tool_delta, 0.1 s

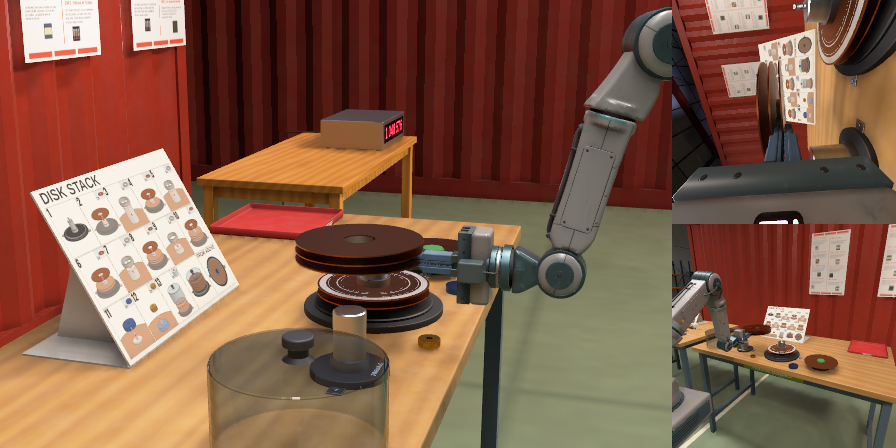R 117 395 1350, -95 1 30, 0 100 0, 2. Base. Camera 547, 0 24 97, 100 0 0

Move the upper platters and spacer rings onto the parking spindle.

R462510495503499500498
